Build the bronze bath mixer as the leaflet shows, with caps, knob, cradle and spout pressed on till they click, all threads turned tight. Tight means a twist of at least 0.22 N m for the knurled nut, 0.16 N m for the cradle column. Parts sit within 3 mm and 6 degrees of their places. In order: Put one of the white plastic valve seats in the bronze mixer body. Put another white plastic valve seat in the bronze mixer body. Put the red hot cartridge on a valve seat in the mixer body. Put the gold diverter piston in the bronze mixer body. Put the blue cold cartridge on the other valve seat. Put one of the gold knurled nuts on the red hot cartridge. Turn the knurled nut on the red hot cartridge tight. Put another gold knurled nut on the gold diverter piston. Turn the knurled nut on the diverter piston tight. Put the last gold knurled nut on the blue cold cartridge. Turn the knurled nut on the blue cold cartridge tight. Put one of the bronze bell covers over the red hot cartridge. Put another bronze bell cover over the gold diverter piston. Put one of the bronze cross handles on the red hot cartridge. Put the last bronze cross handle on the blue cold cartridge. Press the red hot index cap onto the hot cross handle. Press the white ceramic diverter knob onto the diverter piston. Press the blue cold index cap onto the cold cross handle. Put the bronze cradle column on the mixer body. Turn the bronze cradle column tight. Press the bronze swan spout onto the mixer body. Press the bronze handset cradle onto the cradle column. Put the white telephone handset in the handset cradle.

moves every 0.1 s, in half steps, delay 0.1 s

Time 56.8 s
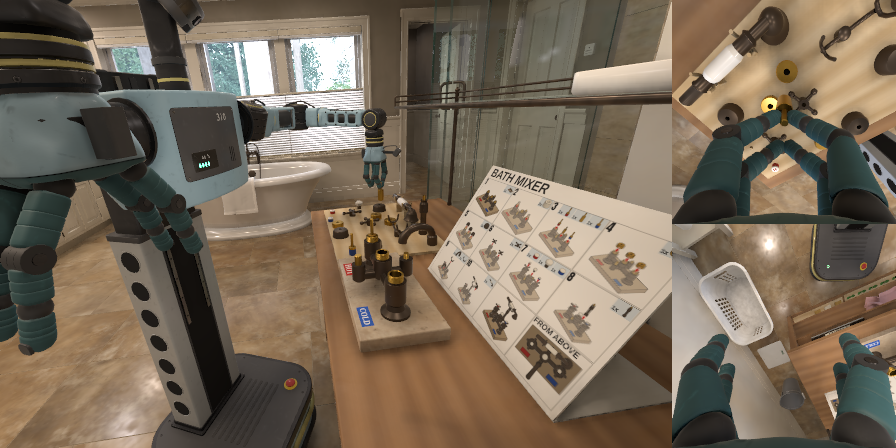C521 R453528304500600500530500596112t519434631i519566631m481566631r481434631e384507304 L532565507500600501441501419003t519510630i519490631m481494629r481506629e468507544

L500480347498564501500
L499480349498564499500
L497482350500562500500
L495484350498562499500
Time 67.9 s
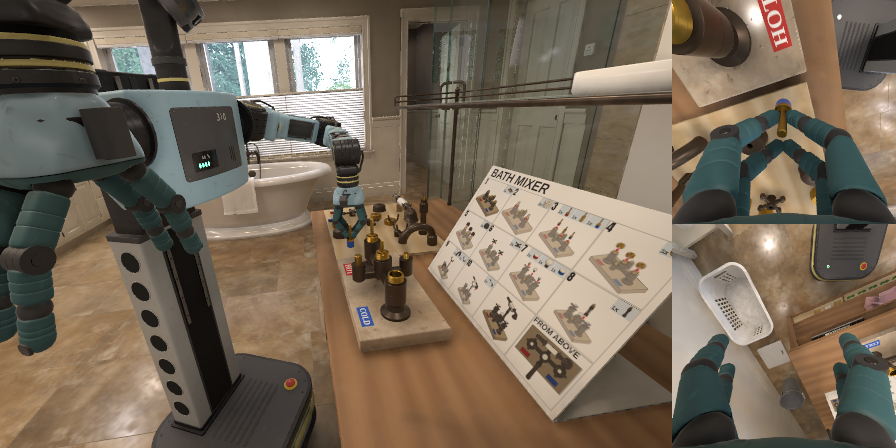C521 R453529304500600500530500596112t519434631i519566631m481566631r481434631e384507304 L505579444500600500402500520003t519509631i519489631m481493630r481505630e495519517

L495424379500492500500
L506432375500492500500
L520442373498490499500
L535456371498490499500e523480367
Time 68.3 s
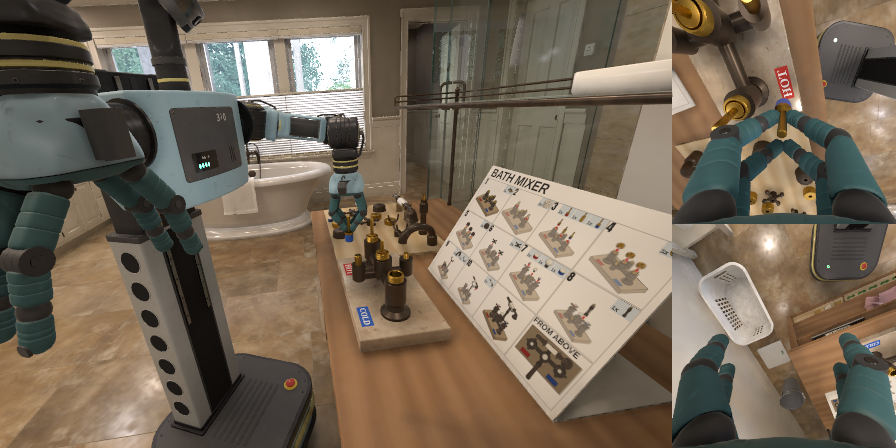C521 R453529304500600500530500596112t519434631i519566631m481566631r481434631e384507304 L505566423500600501401500515003t519509631i519489631m481493630r481505630e503517496

L545468369498490499500e512476371
L554480369498490499500
L559492373497490497500
L559502379
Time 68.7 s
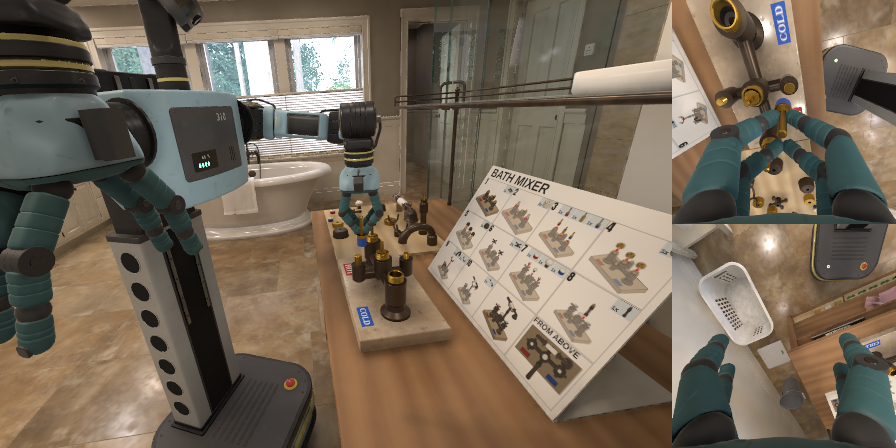C521 R453529304500600500530500596112t519434631i519566631m481566631r481434631e384507304 L513561400499600501400499509003t519509631i519489631m481493630r481505630e504513472

L556508391497496497500
L545510417
L533508447
L519506474
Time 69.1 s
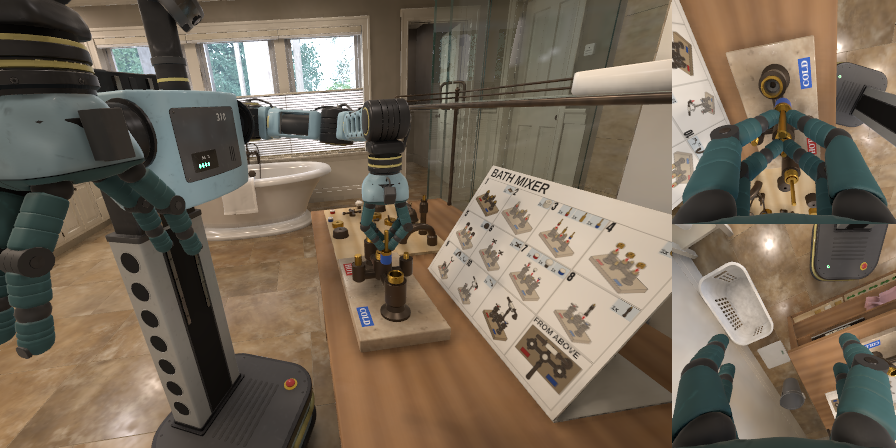C521 R453529304500600500530500596112t519434631i519566631m481566631r481434631e384507304 L521562381499600501400499506003t519509631i519489631m481493630r481505630e498511453

hold
hold
L501500504499500498500
hold
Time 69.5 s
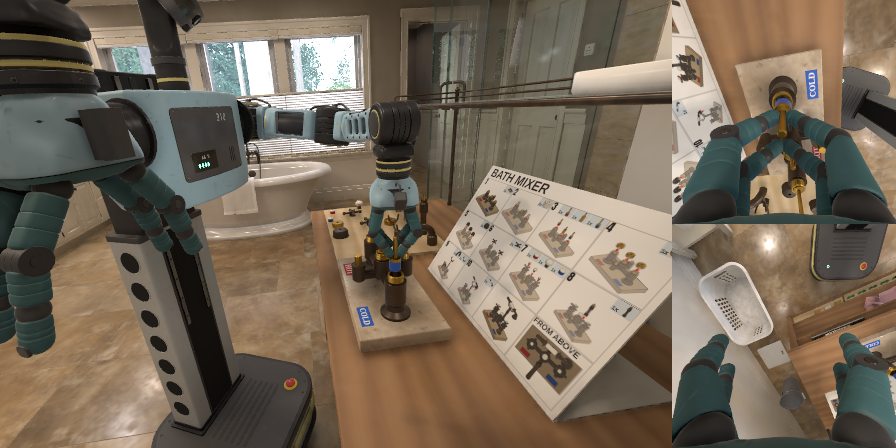C521 R453529304500600500529500596112t519434631i519566631m481566631r481434631e384507304 L523563379500600500400500506003t519509631i519489631m481493630r481505630e497511451

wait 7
L499498504
hold
hold
L497504503
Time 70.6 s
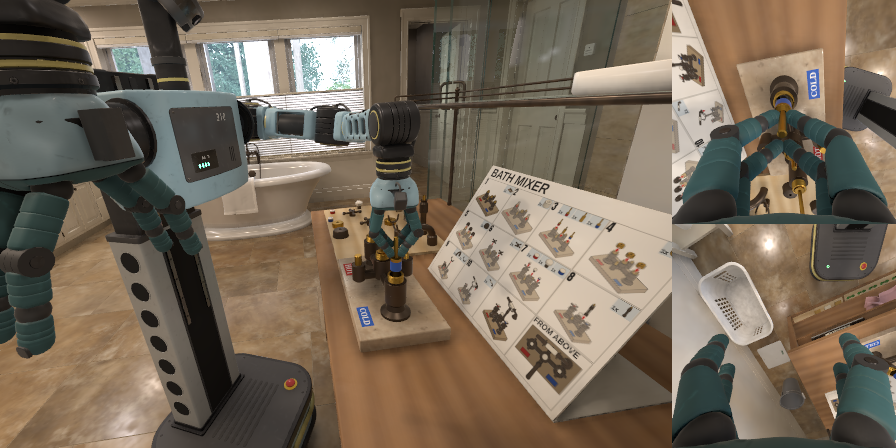C521 R453529304500600500530500596112t519434631i519566631m481566631r481434631e384507304 L523563379501600500400501506003t519509631i519489631m481493630r481505630e498511452

L497510503498500499500
L497516503
L499518504
L499522504
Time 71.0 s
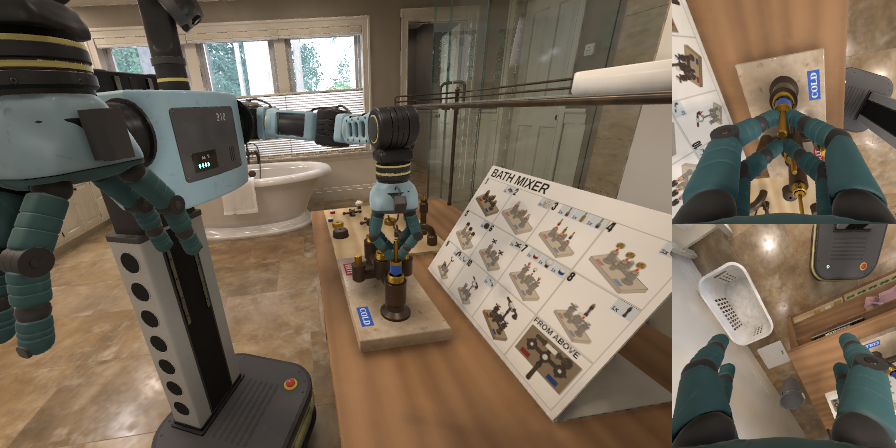C521 R453529304500600500530500596112t519434631i519566631m481566631r481434631e384507304 L523565379501600499400501506003t519509631i519489631m481493630r481505630e498513452

L499526504
L498532501
L498534501
L499528502
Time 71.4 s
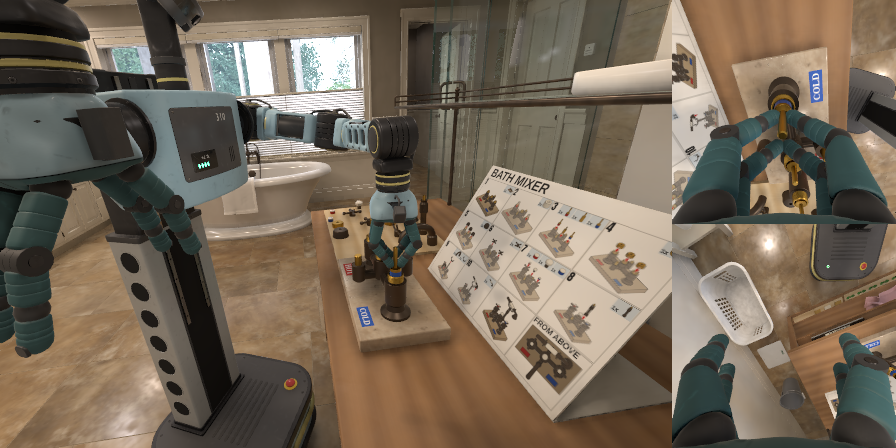C521 R453529304500600500530500596112t519434631i519566631m481566631r481434631e384507304 L523570379501600499400501506003t519508631i519489630m481493630r481505630e497515452

hold
hold
Li500509496
Lm500506497r500494497
Lt500496499i500507497m500504498r500496498
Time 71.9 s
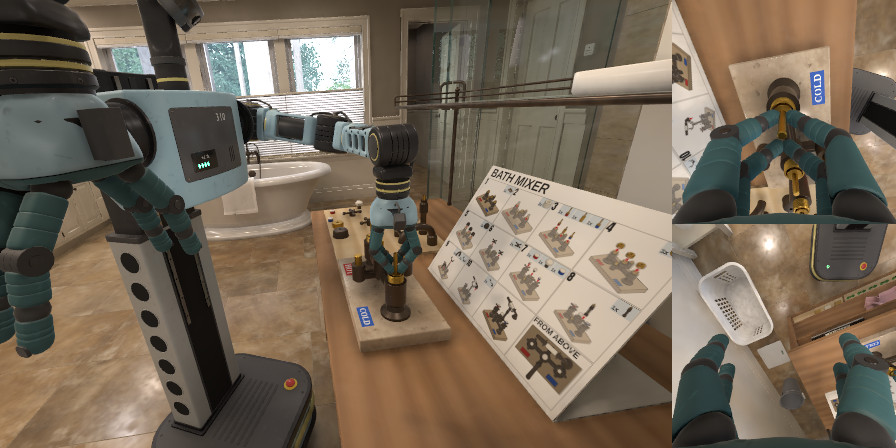C521 R453529304500600500530500596112t519434631i519566631m481566631r481434631e384507304 L523572379501600499400501506004t519509630i519488630m481492630r481506630e497516452

Lt500499499i500502499m500501499r500499499
Lt500501500i500499500m500499500r500501500
Lt500503500i500497500m500497500r500503500
Lt500506500i500495500m500495500r500505500
Lt500509501i500492501m500493501r500509501
Lt500510501i500491501m500493501r500509501
L497502503t500510501i500492501
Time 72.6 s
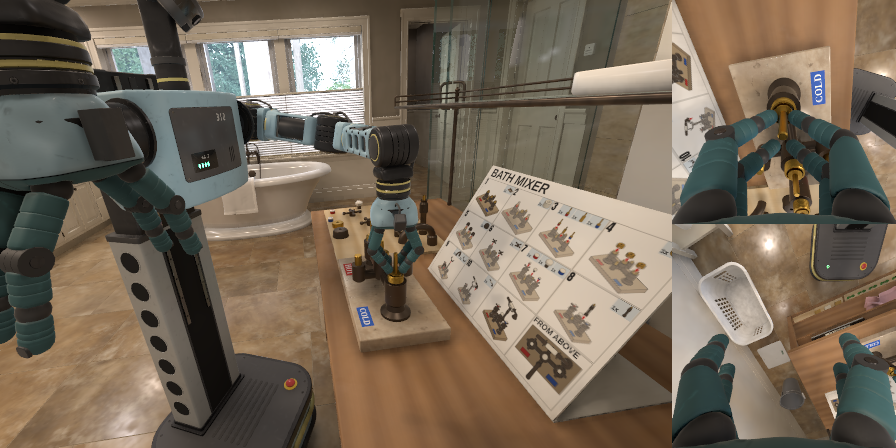C521 R453529304500600500530500596112t519434631i519566631m481566631r481434631e384507304 L524572379501600499400501506017t519515630i519482631m481486630r481513630e497516452

L497498503t500505501i500500501
L497482503t500499500
L499464504i500503500m500498500r500501500
L499442502
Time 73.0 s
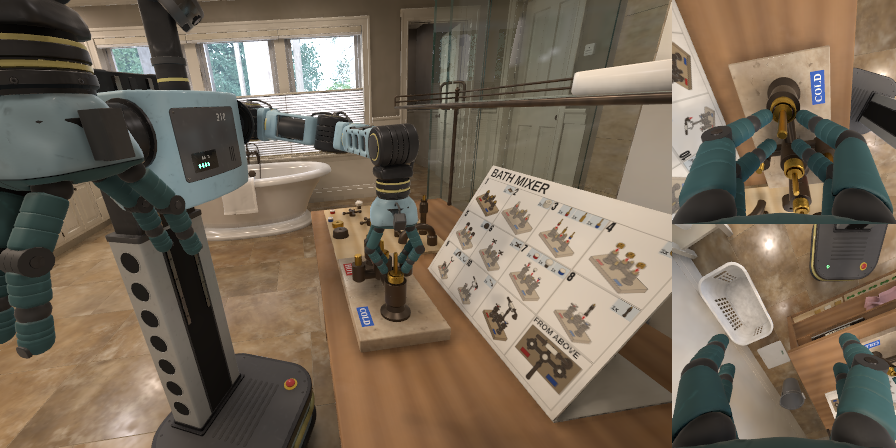C521 R453529304500600500530500596112t519434631i519566631m481566631r481434631e384507304 L523570379501600499400501506021t519519631i519481631m481483631r481517631e497515452

L498430508e506464502
L492440539e521474537
L487460579500496500500t500501501i500499500m500499501r500502501e535488586
L482482621500484500500t500501500r500502500
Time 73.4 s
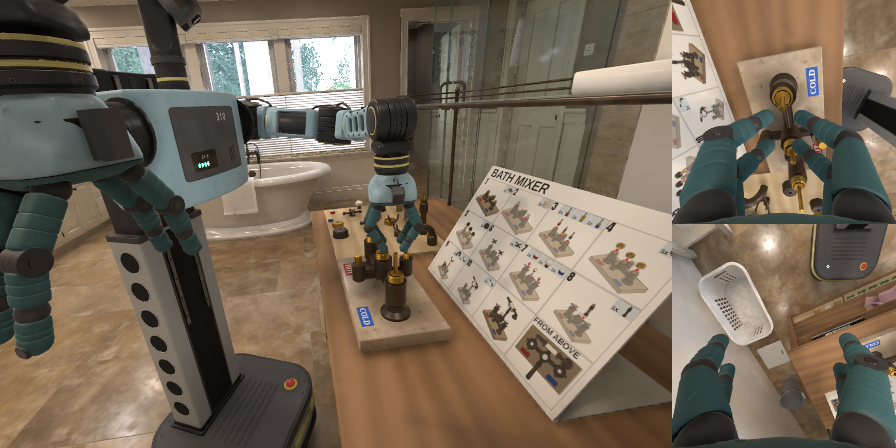C521 R453529304500600500529500596112t519434631i519566631m481566631r481434631e384506304 L522560384501600499400501506020t519518631i519482631m481482631r481517631e501511459

L480492646499472502500t500502500i500498500m500497500r500503500
L476496657501460502500i500498500m500498500
L475498661501454502500t500503500i500497500m500497500r500503500
L473502661501446502500e488506652
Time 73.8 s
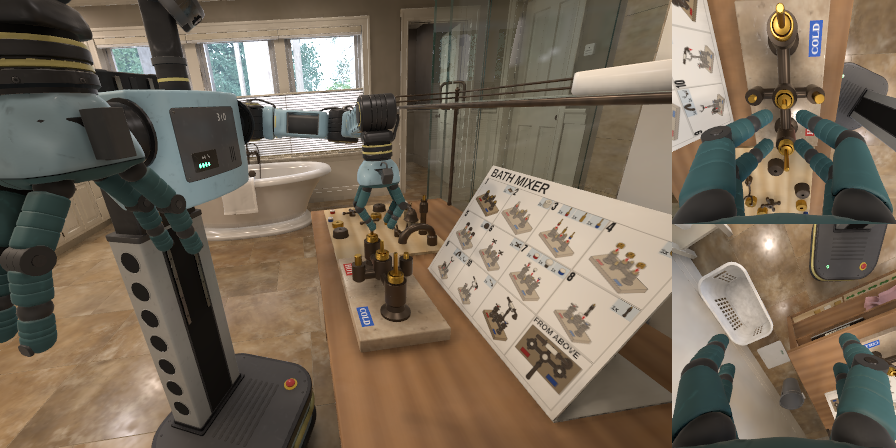C521 R453529304500600500529500596112t519434631i519566631m481566631r481434631e384507304 L519559409502600499401502486024t519520631i519480631m481480631r481520631e505514485

L472510658501442502500t500504500i500496500m500496500r500504500
L471526656503438505500m500497500
L469542653503436505500t500503500i500496500m500496500r500504500
L468554649501432504500t500502500
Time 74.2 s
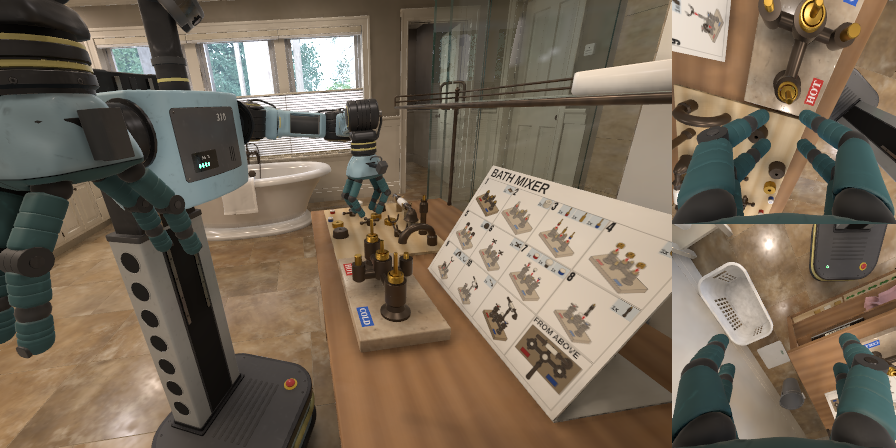C521 R453529304500600500530500596112t519434631i519566631m481566631r481434631e384507304 L515562436501600499412501452032t519524631i519476631m481476631r481524631e499515511

L467560646501432502500t500503500i500497500m500496500r500503500
L465562646501432502500
L463562645501434502500t500502500i500498500r500502500
L463560645501438502500
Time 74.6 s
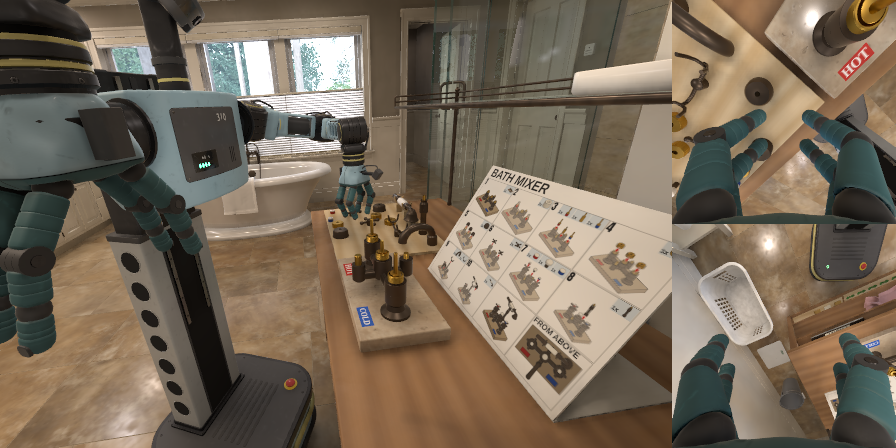C521 R453529304500600500530500596112t519434631i519566631m481566631r481434631e384507304 L509573461501600499438499422037t519527631i519473631m481473631r481526631e482515533

L461558645502442501500
L459554644502448501500
L457550644502452501500
L456544639502462501500
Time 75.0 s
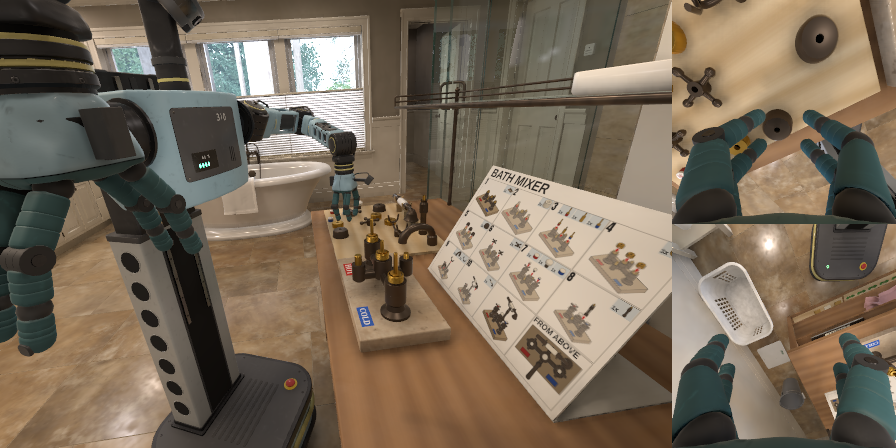C521 R453529304500600500530500596112t519434631i519566631m481566631r481434631e384507304 L502582486500600499467499406038t519527631i519473631m481472631r481527631e461506547

L458540632502472501500e398442526
L466528605e422456514
L475518572e447474506
L486510538
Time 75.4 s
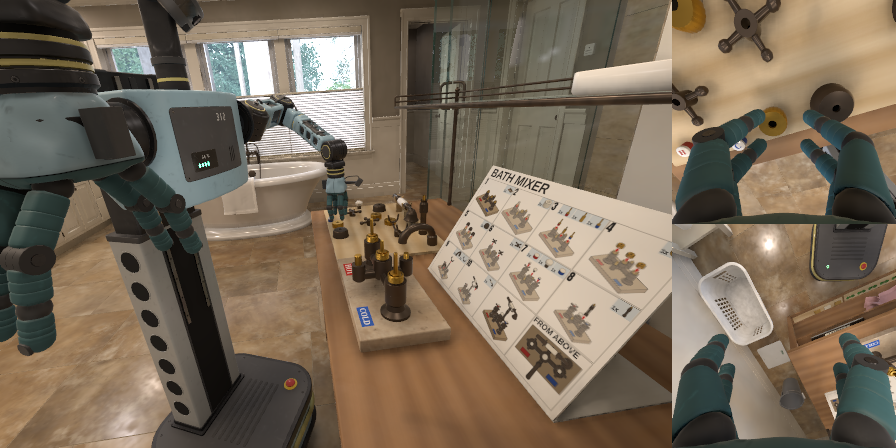C521 R453528304500600500530500596112t519434631i519566631m481566631r481434631e384506304 L496588505500600500478500402038t519527631i519473631m481472631r481527631e446497551

L493504517
hold
hold
hold
hold
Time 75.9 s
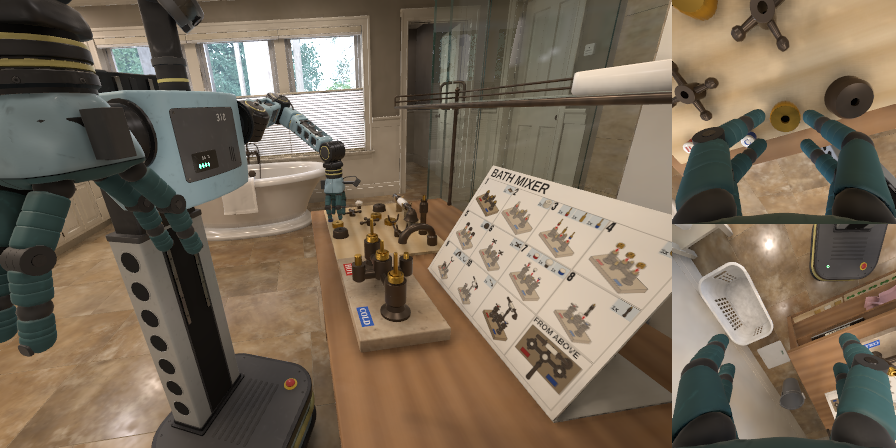C521 R453529304500600500530500596112t519434631i519566631m481566631r481434631e384507304 L496589507500600500478500402038t519527631i519473631m481472631r481527631e445497551

hold
hold
hold
L499500498
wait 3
L498508499
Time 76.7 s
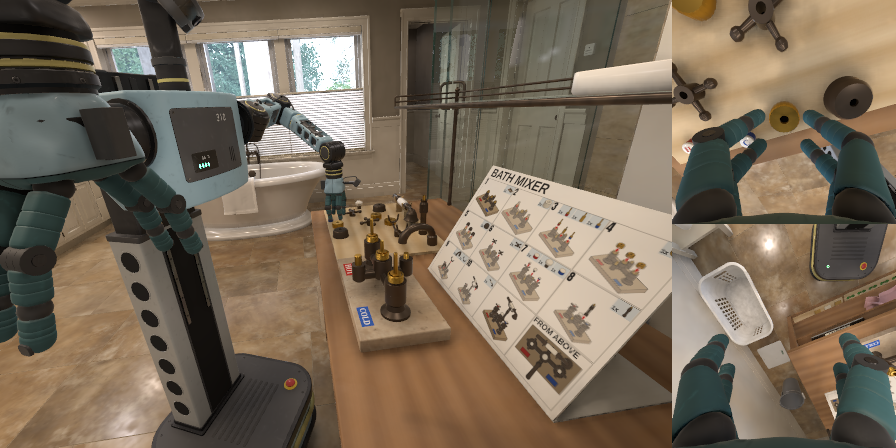C521 R453529304500600500530500596112t519434631i519566631m481566631r481434631e384507304 L496589507500600500478500402038t519527631i519473631m481472631r481527631e445497551

L498518499
L500532500
L500540500
L498538499
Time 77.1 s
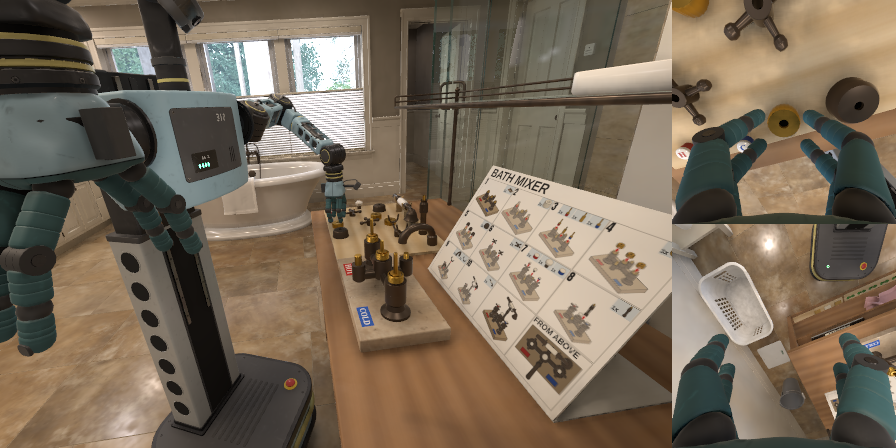C521 R453529304500600500530500596112t519434631i519566631m481566631r481434631e384507304 L496593506500600500478500402038t519527631i519473631m481472631r481527631e448499551

L498532499
L498518499
hold
L499500502500498500500
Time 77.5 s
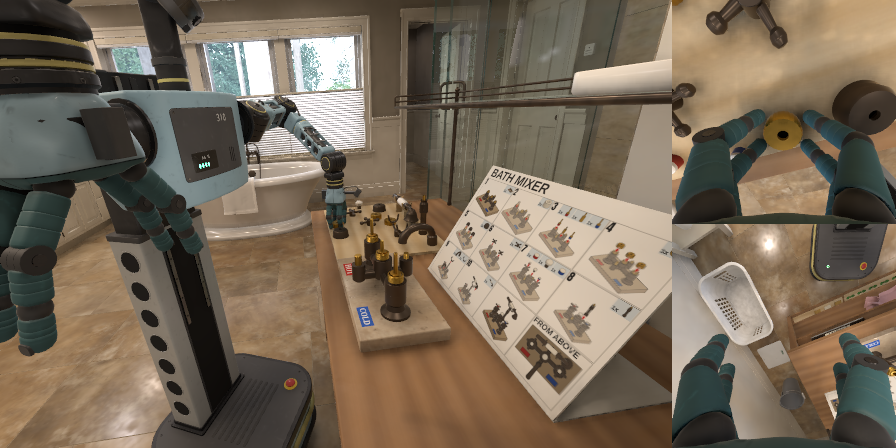C521 R453529304500600500530500596112t519434631i519566631m481566631r481434631e384507304 L496598506500600500478500402038t519527631i519473631m481472631r481527631e450500550

Lt500494500i500506500m500506500r500494500
Lt500490500m500511500r500490500
L498500499t500495500m500505500r500495500
Lt500495500i500506500m500505500r500495500
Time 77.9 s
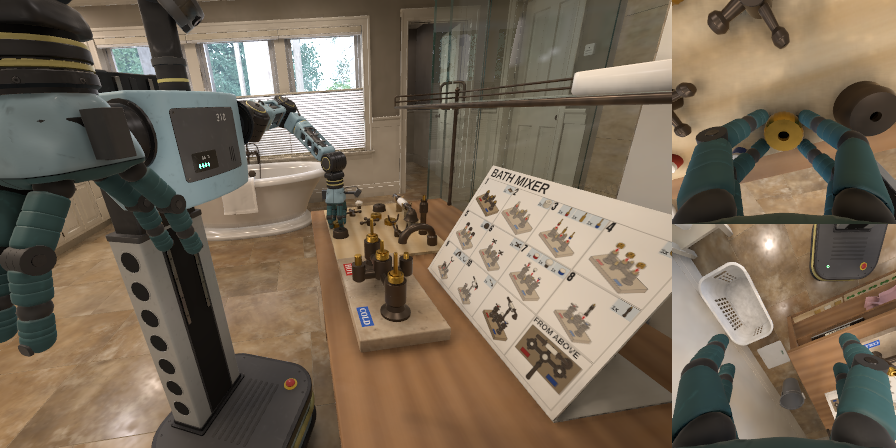C521 R453529304500600500530500596112t519434631i519566631m481566631r481434631e384507304 L496598506500600500479500402026t519520631i519478631m481479631r481521631e450500550

Lt500499500i500502500r500499500
Lt500495499i500506498m500508498r500493498
Lt500493497i500511496m500512496r500489496
Lt500491497i500513495m500514495r500487495
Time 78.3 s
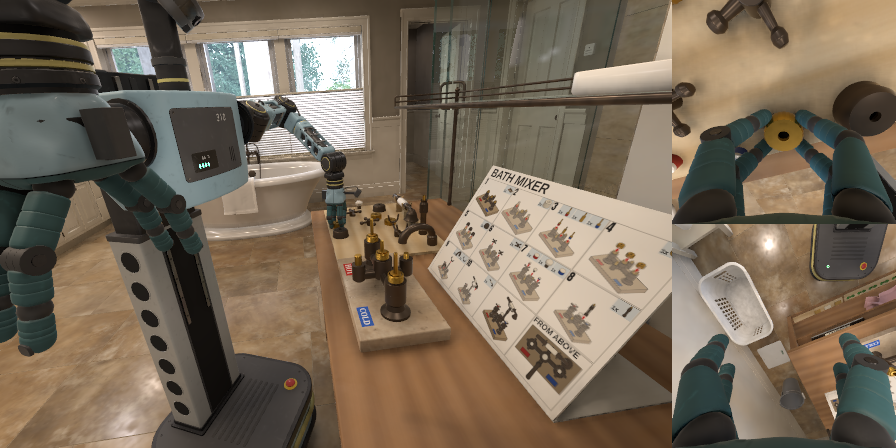C521 R453529304500600500530500596112t519434631i519566631m481566631r481434631e384507304 L496598506500600500479500402022t519518631i519480631m481481631r481519631e450500550

Lr500488496
Lt500493498
Li500511497m500512496
hold
hold
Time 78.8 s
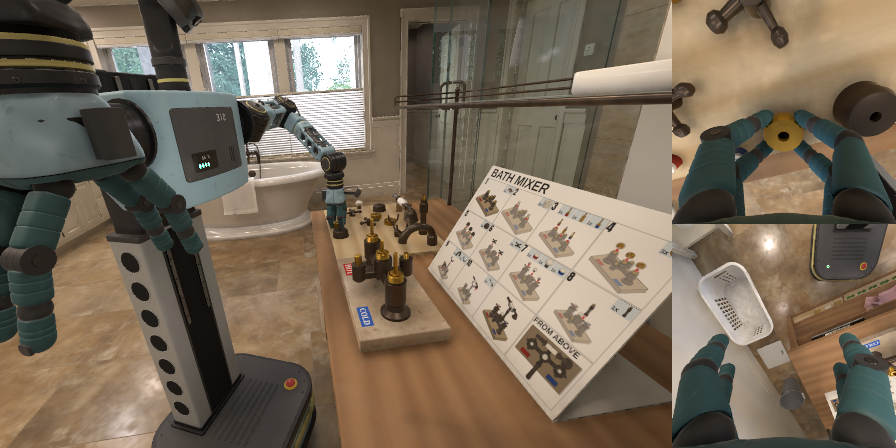C521 R453529304500600500530500596112t519434631i519566631m481566631r481434631e384507304 L496598506500600500479500402020t519518630i519481631m481482631r481518630e450500550

L498482499
L502466494
L513446466
L525438430500502500500
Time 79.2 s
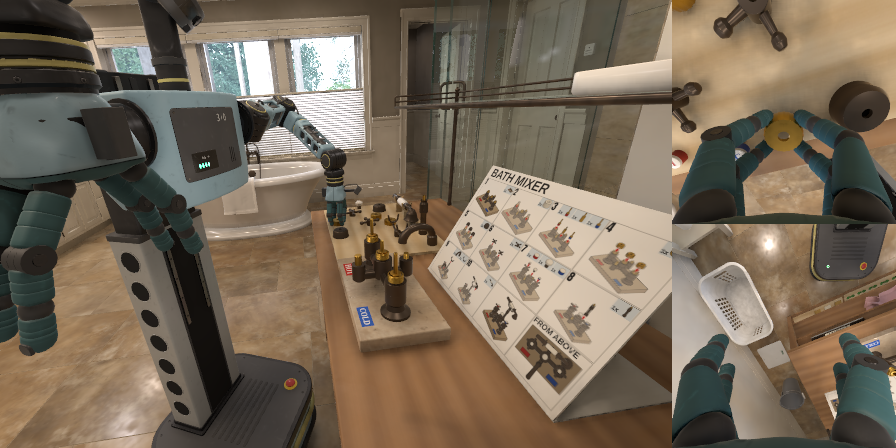C521 R453528304500600500530500596112t519434631i519566631m481566631r481434631e384507304 L496593505500600500479500402020t519518630i519481631m481482631r481518630e449499550

L538430398500504500500
L543430379500504500500t499492497i500513495m500514495r500488496
L543430371500506500500t499491497i500514495m500516494r500486495
L542432366500506500500t499490496i500516494m500517493r500484494
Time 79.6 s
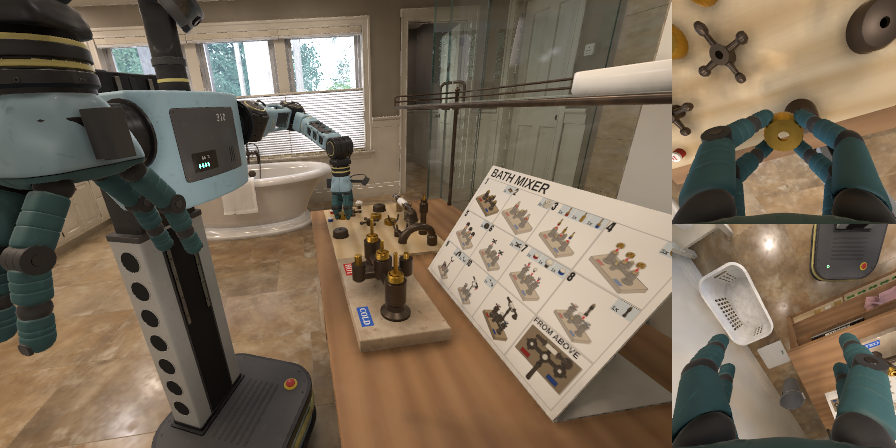C521 R453529304500600500530500596112t519434631i519566631m481566631r481434631e384507304 L504581486500600500477500403020t519517630i519481631m481482631r481518630e462507547

L539432363498506499500e621544429
L537434363498506499500r500485494
L535436362498506499500
L533436362500508500500
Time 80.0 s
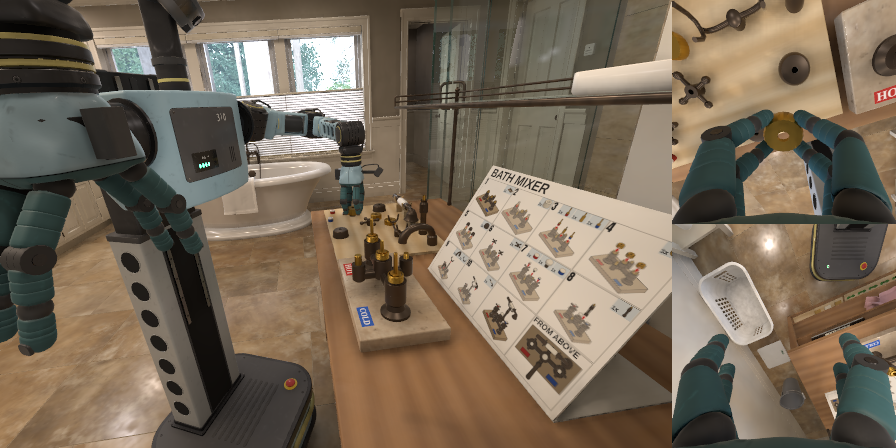C521 R453529304500600500530500596112t519434631i519566631m481566631r481434631e384507304 L511570462500600500473500404019t519517630i519482631m481482631r481517630e483514533

L533438360
L531440361498506499500
L525454362498506499500
L517470368e553494371
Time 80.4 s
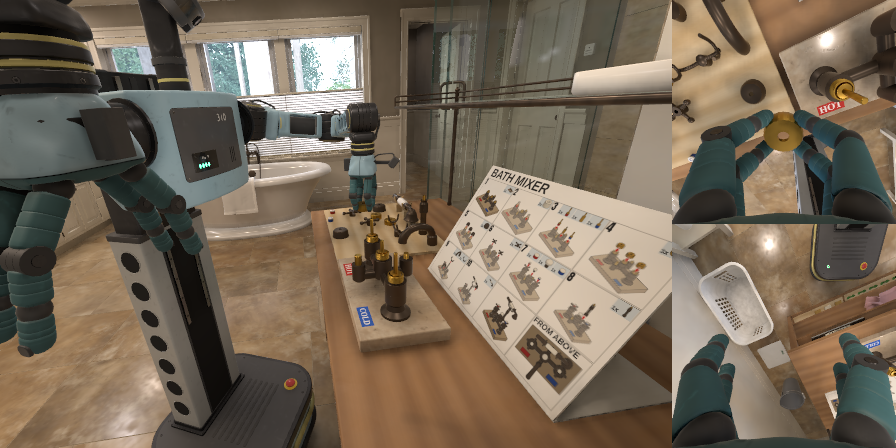C521 R453529304500600500530500596112t519434631i519566631m481566631r481434631e384507304 L516560438499600501470500405019t519517630i519482631m481482631r481517630e499515511

L508486392e536490398
L504496424e520496427
L500500463e508502463
L499502487e502504486
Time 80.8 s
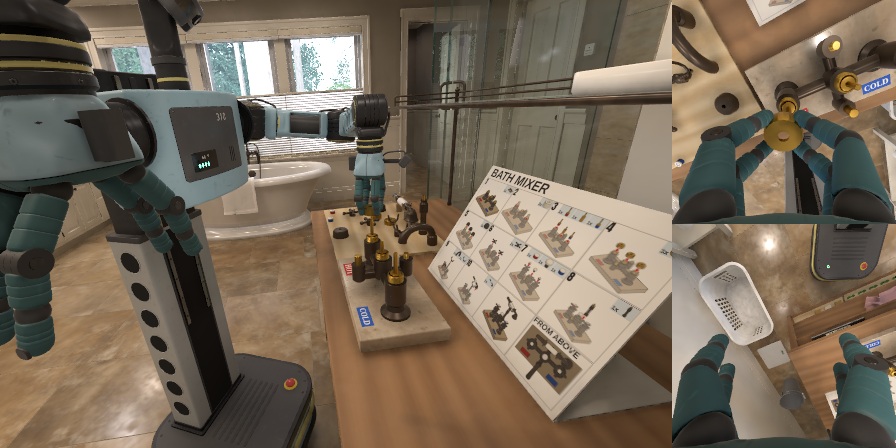C521 R453529304500600500529500596112t519434631i519566631m481566631r481434631e384507304 L518558422499600501469501405019t519517630i519482631m481482631r481517630e504515496

hold
hold
hold
hold
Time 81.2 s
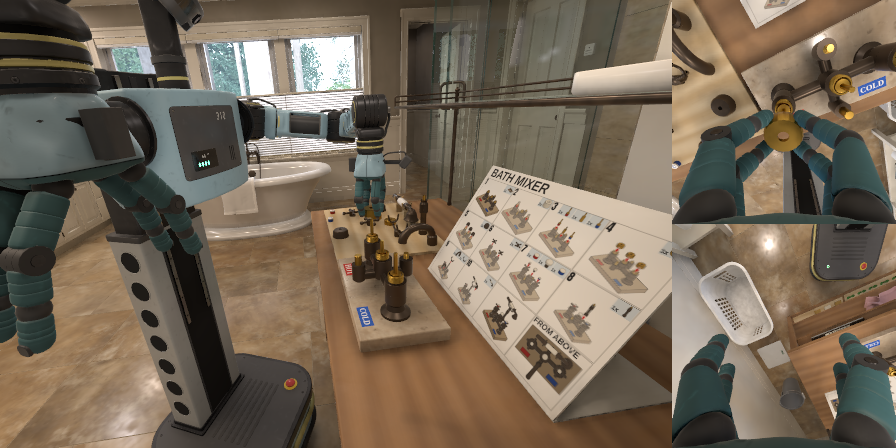C521 R453529304500600500529500596112t519434631i519566631m481566631r481434631e384506304 L518558421499600500469500405019t519517630i519482631m481482631r481517630e504515496

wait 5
L499498504
hold
hold
hold
L499506502501500498500
L499512502
